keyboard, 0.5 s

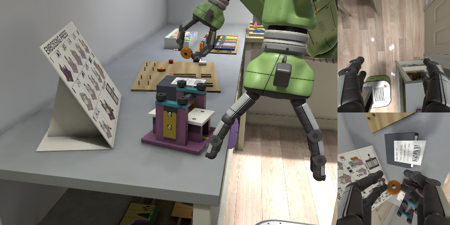R 61 243 1138, -51 86 -4, 84 48 -23, 44, tips 18 -30 146, 18 30 146, -18 22 147, -18 -22 148. L 138 260 487, -13 97 -21, -96 -7 28, 126, tips 18 74 147, 18 -74 147, -18 -74 147, -18 74 147. Base. Camera 1229, 0 36 93, 100 0 0

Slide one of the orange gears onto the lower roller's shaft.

R> d26 f12 s85 k18 e2 l1
